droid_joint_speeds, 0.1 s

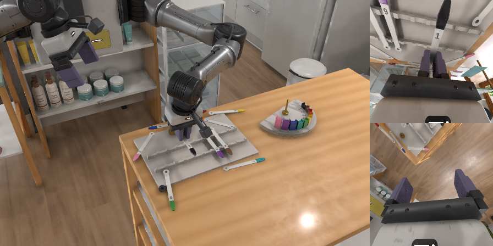R joints 102 23 -71 91 -80 93 11, 526 -26 335, 13 31 -94, 88 -47 -3, 94. L joints 81 40 -80 92 89 -98 57, 550 213 82, -12 -1 -99, 8 -100 0, 11. Torso joints 623. Base. Camera 1290 -50 768, -72 27 -64, 35 94 0

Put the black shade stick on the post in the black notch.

[0.00, 0.00, 0.00, 0.00, 0.00, -0.01, 0.01, 0.00, 0.01, 0.19, 0.01, 0.08, -0.03, -0.04, 0.15, 1.00, 0.001, 0.000, 0.000, 0.00]
